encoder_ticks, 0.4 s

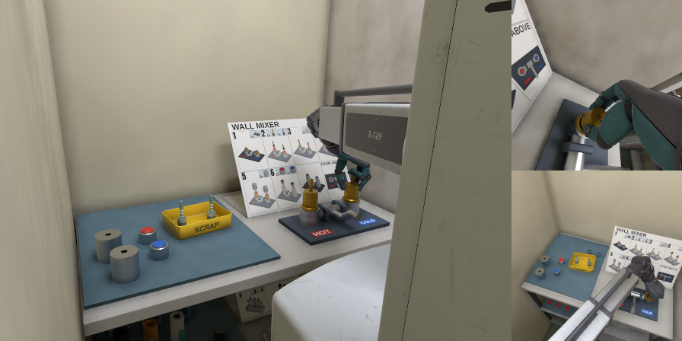R joints 18 85 168 -37 -81 89, 655 -317 98, 1 -1 -100, -21 -98 0, 28, tips 18 25 121, 25 66 123, 6 71 123, -8 29 64, -17 31 56. Torso joints 699. Base. Camera -147 353 433, 88 -39 -28, -40 -92 2
2258,3011,168,1623,1121,3057,28,18,25,121,25,66,123,6,71,123,-8,29,64,-17,31,56,699,0,0,2048

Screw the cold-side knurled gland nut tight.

2259,3012,167,1626,1117,3058,31,18,24,121,26,67,123,6,72,123,-9,29,64,-17,31,56,699,0,0,2048
